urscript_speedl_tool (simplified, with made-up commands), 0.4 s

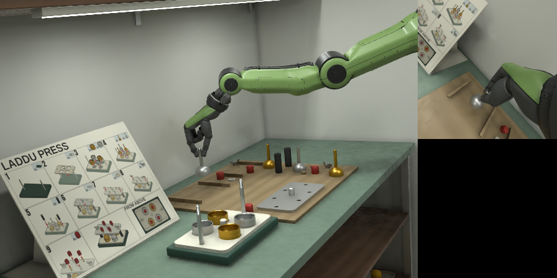R -63 382 1635, 0 100 0, -98 0 22, 0, tips 17 37 125, 17 56 126, 6 45 63, -10 44 55. Base. Camera 521, -2 21 98, 100 10 0

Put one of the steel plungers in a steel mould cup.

speedl(in_tool([0.006, 0.001, 0.000, 0.00, 0.00, 0.00]), a=5)
rq_move(255)
set_thumb([0.000, 0.000, 0.000])
set_index([0.000, 0.000, 0.000])
set_middle([0.000, 0.000, 0.000])
set_ring([0.000, 0.000, 0.000])
set_base([0.000, 0.000, 0.394])
